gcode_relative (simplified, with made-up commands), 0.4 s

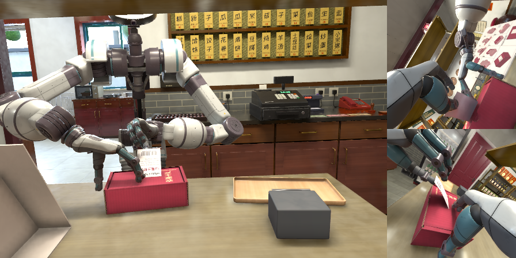R 772 -78 74, 10 25 -96, 32 91 27, 119, tips 21 -14 152, 30 130 154, 5 128 154. L 678 1 155, 92 11 -37, -37 48 -79, 29, tips 22 -33 154, 30 -82 154, 5 -82 155. Base. Camera 1620 1 386, -96 18 -19, 19 98 -4

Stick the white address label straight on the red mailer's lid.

T1 G91 G1 X-0.6 Y-7.6 Z26.0
T1 M100 (middle) 0.0 9.2 -0.5
T2 G91 G1 X7.4 Y-8.0 Z-7.5 A0.0 B0.0 C1.0 S28.5
T2 M100 (thumb) -1.2 0.0 0.0
